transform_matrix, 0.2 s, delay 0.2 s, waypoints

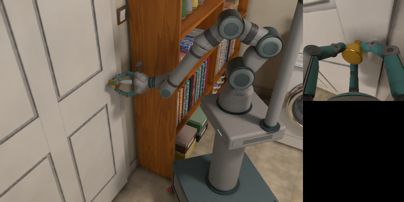R 554 -292 933, 90 -42 -15, -41 -66 -62, 42, tips 0 -31 178, 26 13 178, -26 17 178. Camera 700 1051 1844, -19 -77 -61, -97 25 -1
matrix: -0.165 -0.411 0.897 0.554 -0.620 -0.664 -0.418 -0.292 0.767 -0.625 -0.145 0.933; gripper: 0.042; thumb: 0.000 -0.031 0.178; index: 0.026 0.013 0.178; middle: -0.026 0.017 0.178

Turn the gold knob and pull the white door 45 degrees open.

matrix: -0.258 -0.499 0.827 0.475 -0.592 -0.595 -0.544 -0.199 0.764 -0.630 -0.142 0.933; gripper: 0.028; thumb: 0.000 -0.007 0.167; index: -0.004 -0.002 0.159; middle: -0.003 -0.004 0.162
